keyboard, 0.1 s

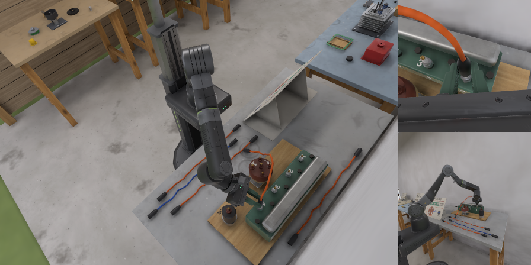R 90 948 356, 72 64 -26, -34 0 -94, 19. Base. Camera 1976, -11 80 59, 99 14 0

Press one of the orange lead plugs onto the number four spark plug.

> f6 x18
